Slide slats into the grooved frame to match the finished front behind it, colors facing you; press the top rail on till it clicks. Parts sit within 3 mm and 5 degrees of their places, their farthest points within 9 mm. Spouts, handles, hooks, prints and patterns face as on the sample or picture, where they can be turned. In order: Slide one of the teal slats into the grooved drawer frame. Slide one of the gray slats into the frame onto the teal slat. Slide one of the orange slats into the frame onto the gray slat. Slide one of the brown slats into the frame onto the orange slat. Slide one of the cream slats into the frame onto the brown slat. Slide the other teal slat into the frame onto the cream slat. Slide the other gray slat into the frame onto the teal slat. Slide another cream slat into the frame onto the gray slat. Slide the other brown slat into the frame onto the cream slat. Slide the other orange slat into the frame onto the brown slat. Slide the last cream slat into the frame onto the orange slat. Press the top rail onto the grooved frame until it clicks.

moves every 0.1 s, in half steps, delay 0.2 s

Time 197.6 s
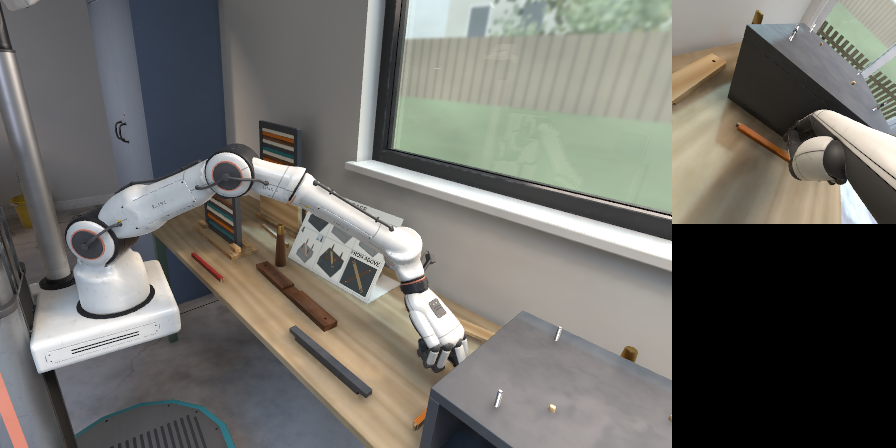C523 R565659423494600506567509426001t536616632i530641678m506635679r486557594l470556585e447551443

R500516500m499503500
R498524499m499504500
R498526499m499505499
R498526499t501502496
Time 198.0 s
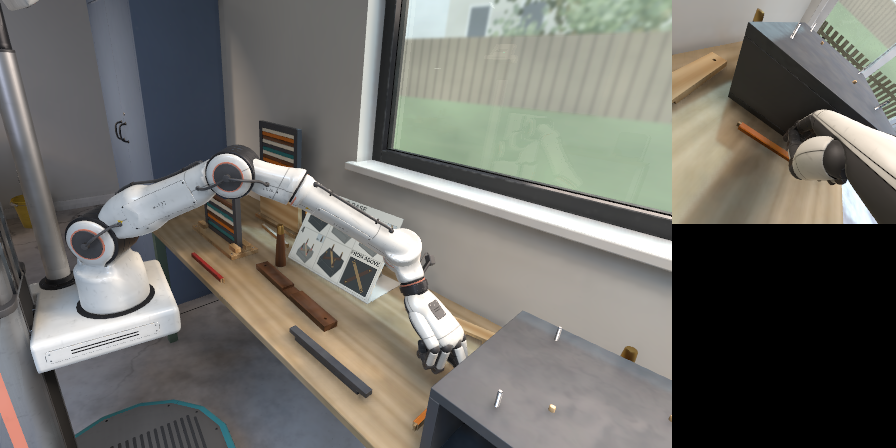C523 R565661423494600506567509426003t537617632i530641678m506640678r486557594l470556585e448552443

R498524499m500502499
R498518499m501500499
R497514498m502498499
R497508498m502498500
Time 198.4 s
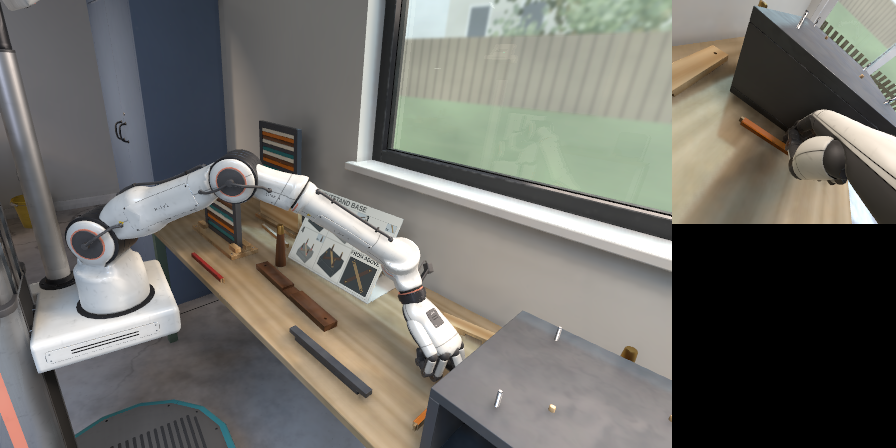C523 R565667423495600506567508426004t537616631i530641678m505642678r486557594l470556585e449555444

Rm502498501
Rm500499502
Rm499501502
Rm498503501
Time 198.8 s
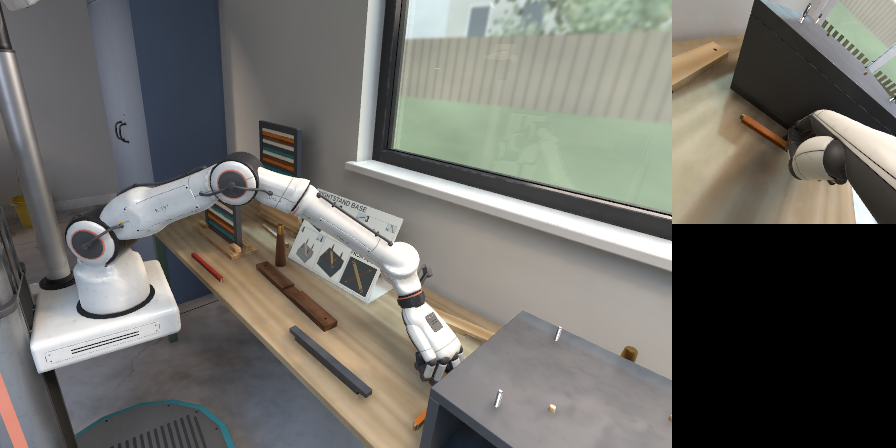C523 R565669423495600506567508426002t537616631i530641678m507639678r486557594l470556585e450556443

R496502502m497505500
R492504504m496507498
R487504508m497508497
R484502513m499506497
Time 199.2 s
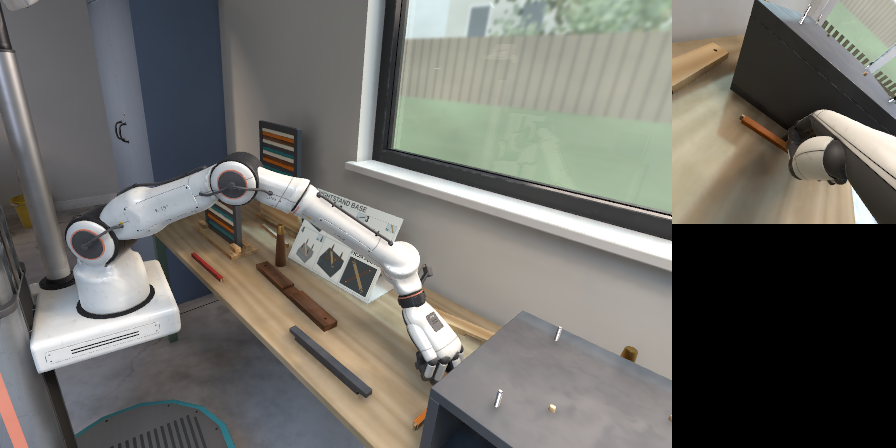C523 R565668423495600506567508426002t537616631i530641678m505639679r486557594l470556585e450556443

R483500515m502500499
R484498516502500501500m504492502
R488498511m505489503
R491498506t500502496m505490503
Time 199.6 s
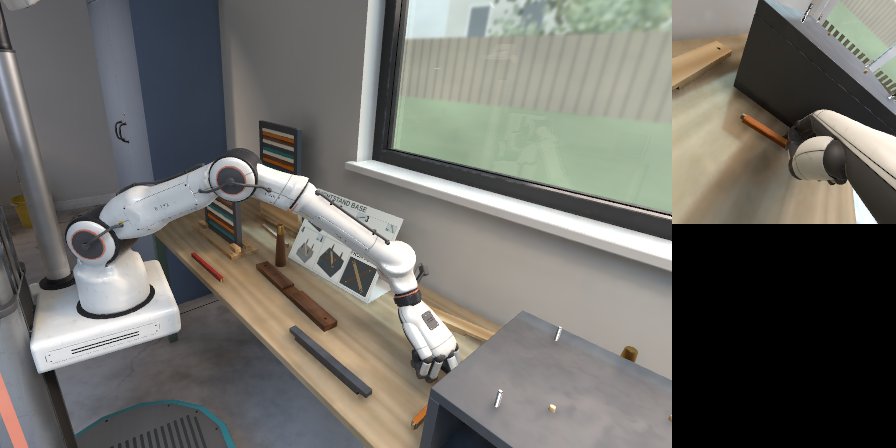C523 R562669426495600506567508426007t537616631i530641678m504647675r486557594l470556585e449554444

R497500501m502491503
R502500497m499493502
R502498494m495497501
R501492496m493503499
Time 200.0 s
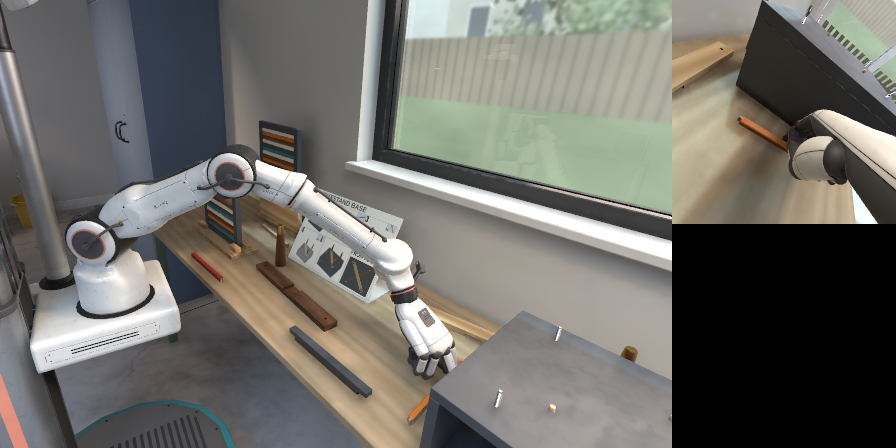C523 R561669427495600506567508426002t537616631i530641678m509637679r486557594l470556585e448552445

R499478497m492509497
R498462499m497509497
R497450501m503503499
R494450501m505499501
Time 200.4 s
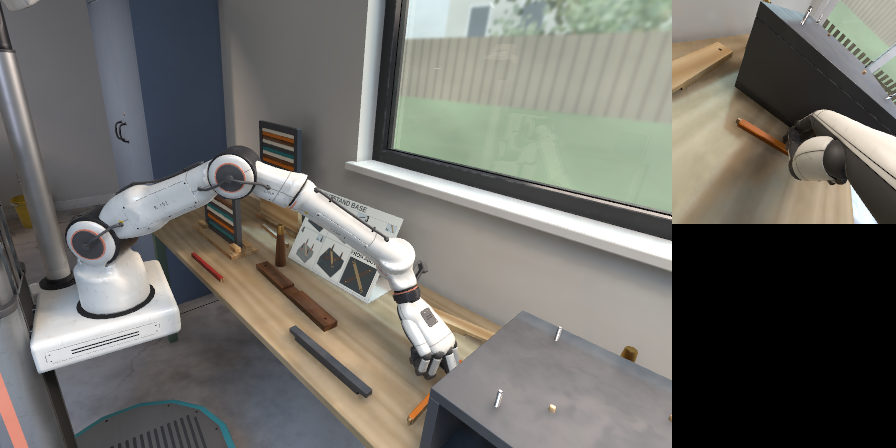C523 R562667426494600506567509426002t536616631i530641678m502638678r486557594l470556585e448552445

R496466502
Rm501498501
hold
hold
